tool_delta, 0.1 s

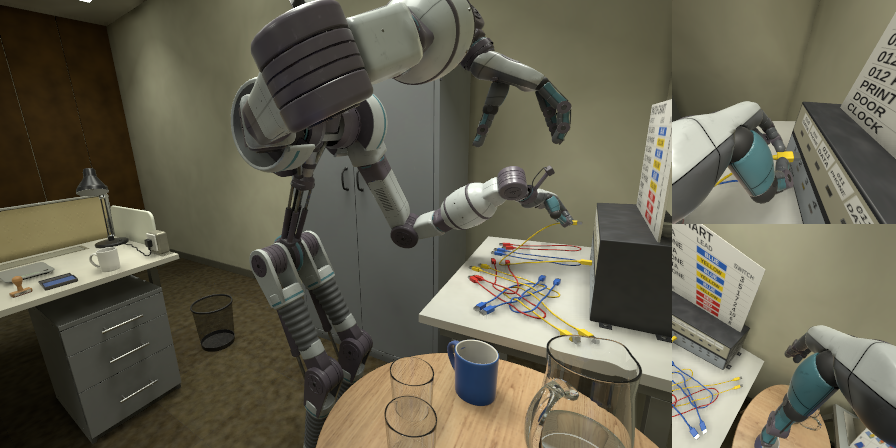R 365 17 695, 1 100 -1, 80 -2 -59, 119, tips 21 -14 152, 30 130 154, 6 130 154. L 747 317 1049, 56 73 -38, -56 -1 -83, 1, tips 24 -43 133, 27 -72 136, 9 -56 78. Base. Camera 1251, -2 24 97, 100 7 0

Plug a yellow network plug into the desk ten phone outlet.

R501500500t500500500i500500500m500500500 L506479515506499494499t503481490i504519488m500500500 B500500500
